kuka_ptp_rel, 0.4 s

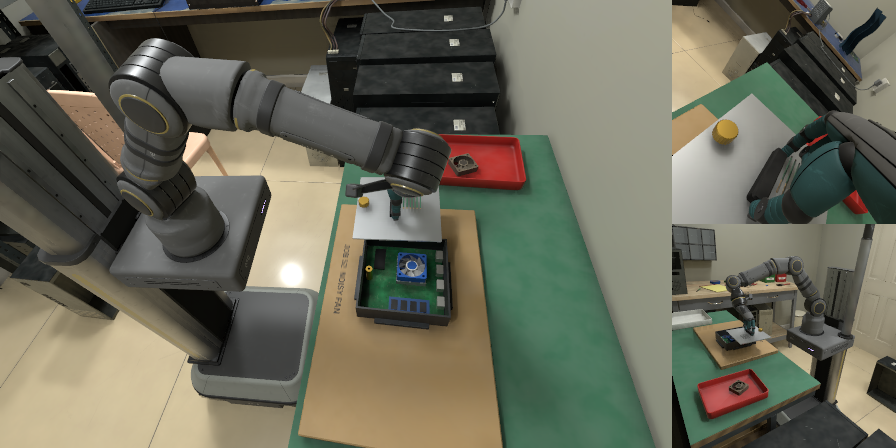R joints 21 30 12 82 31 78 -105, 494 8 114, -5 0 -100, 5 100 0, 34, tips 12 7 104, 12 70 105, 5 37 53. Torso joints 511. Base. Camera 474 -395 574, -15 60 -79, 99 10 -11

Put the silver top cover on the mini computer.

PTP_REL {A1 5.63, A2 10.15, A3 -2.63, A4 -14.80, A5 -2.56, A6 9.23, A7 -3.71}
GRIP(18.3)
